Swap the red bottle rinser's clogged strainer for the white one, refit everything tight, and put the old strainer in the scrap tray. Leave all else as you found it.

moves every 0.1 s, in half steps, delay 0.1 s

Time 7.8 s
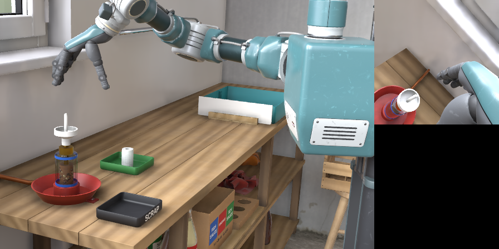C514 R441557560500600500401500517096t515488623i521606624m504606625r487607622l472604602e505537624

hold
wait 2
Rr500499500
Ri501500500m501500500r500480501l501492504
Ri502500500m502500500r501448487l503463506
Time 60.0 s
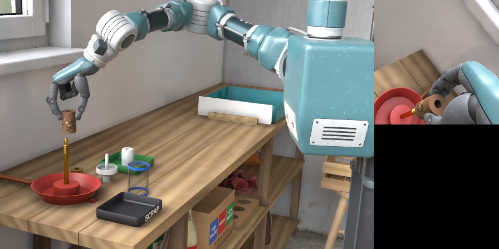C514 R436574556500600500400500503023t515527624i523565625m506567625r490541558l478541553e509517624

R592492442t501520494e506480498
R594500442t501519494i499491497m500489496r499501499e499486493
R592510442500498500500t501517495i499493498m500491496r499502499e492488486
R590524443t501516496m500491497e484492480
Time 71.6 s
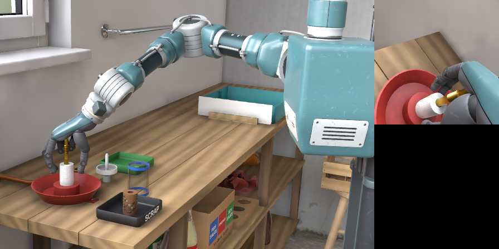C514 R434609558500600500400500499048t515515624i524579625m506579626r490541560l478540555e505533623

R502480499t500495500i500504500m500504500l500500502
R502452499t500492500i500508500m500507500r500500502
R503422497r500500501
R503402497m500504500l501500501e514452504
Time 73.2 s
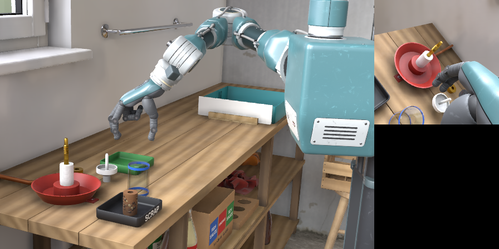C514 R474591566499600500400499501065t515507624i524587625m506586626r490540566l478539560e531528642

R505542496e493512498
hold
R502502499
hold
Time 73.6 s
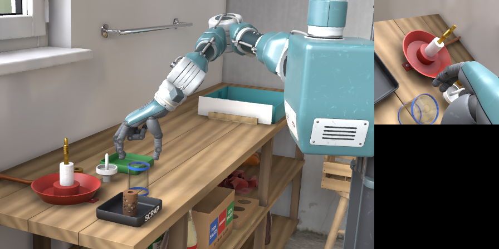C514 R475601566500600500400500501065t515507624i524587625m506586626r490540566l478539560e530531642

hold
hold
R503514497
R503530497
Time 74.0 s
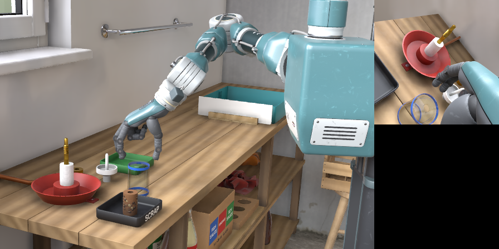C514 R475601566500600500400500501065t515507624i524587625m506586626r490540566l478539560e530531642

R503536497
R502530499t500504500i500497500m500497500
R502518499501498502500t500509500i500492500m500491500
R502506499501496502500t500502500i500499500m500499500
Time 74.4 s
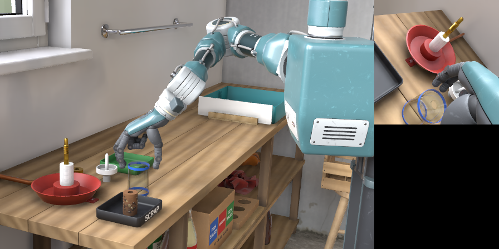C514 R476607566500600500400500501064t515507624i524587625m506586626r490540566l478539560e528534642

Rt501508500i499496500m500496499r500500499l501501499
Rt500501500i500498500m500497500r500500501l501500500
R502498496t500504500i500495500m500495500r500500501
Rt500503500i500495500m500495500
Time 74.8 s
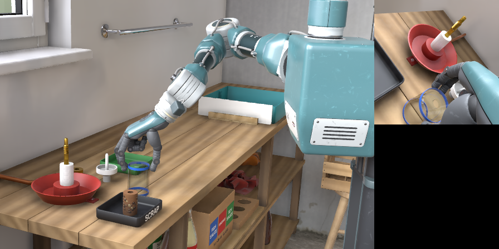C514 R476608566499600500400499499051t515515624i523581625m506580625r490540566l479539559e529535642

R503494497t500502500i500499500m500499500
R502470499t501512499i500495500m500495499r500500498l500501498
R500440497t501522496i499491498m500490497r500500497l500500497
R500410497500500500500t502525494i499488498m500488496e522460505
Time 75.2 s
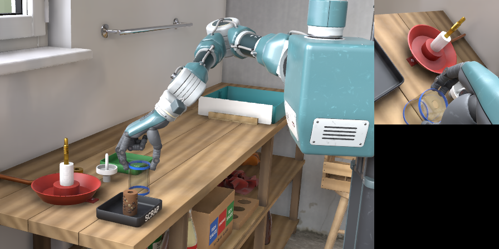C514 R476606566500600500400500499047t515516624i524578626m506578625r490540566l479539560e529534642

R500394497r500500497l501500497e525454506
R496386495t502525494i499487498m500485496r500500497e521454501
R487388493499502498500t501525494r500500497l501501497
R466396489r500500497
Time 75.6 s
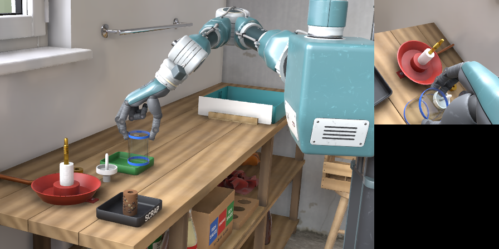C514 R475586566499600500400499499044t516518624i524577625m506577625r490540562l479539556e533525643

R445410485t501521495i499490498m499488497r500500497l500500498
R419438483t501517497i499492499m499491498l500500498
R404466480t501514498i499494499m500492499r500501497e447470460
R394486477501502502500t500512498m500493499l500501498
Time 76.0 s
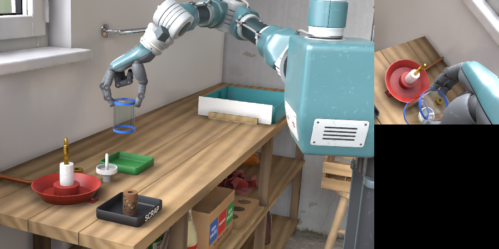C514 R464567564500600500400500500044t515518624i524576625m506577625r490540559l479540553e528517638

R394496477i499495499
R398510479t500512498r499501499
R408520482t501514498i499494499m500492498l500501499e446506456
R442542488t501518497i499491499m500490498r499502499e462516472
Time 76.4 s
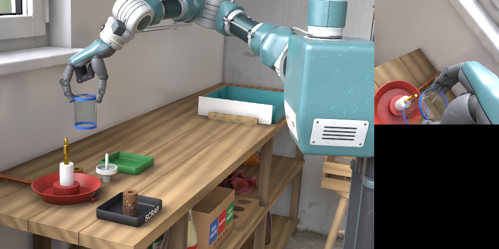C514 R441566559501600500400501501045t515517624i524577625m506577625r490541557l479541551e515514627

R478562495t501521496i499490499m500489497e480524491
R500576500
R503574500t501519496i499491499
R503566500t501518497i499492499m500491498
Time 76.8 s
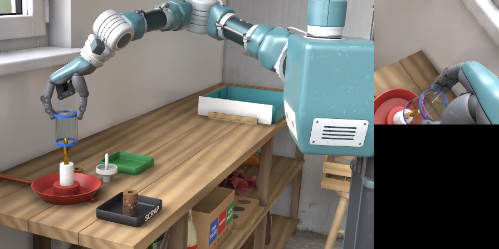C514 R433578557500600500400500501044t515517624i524576625m506577625r490543556l478541551e509518624

R503552497t501516497i499493499
R503528497t501515498m500492498
Rt500514498i499494499
hold
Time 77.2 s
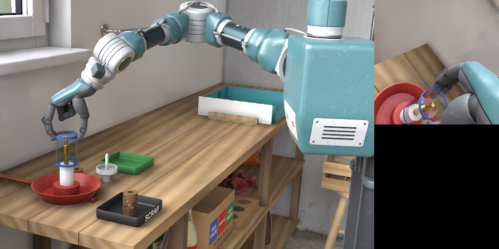C514 R434589558500600500400500501044t515517624i524576625m506577625r490543556l478541551e508523624

hold
R502510499t501515497
R502522499t501516497e496506498
R503528500i499493499e495508497
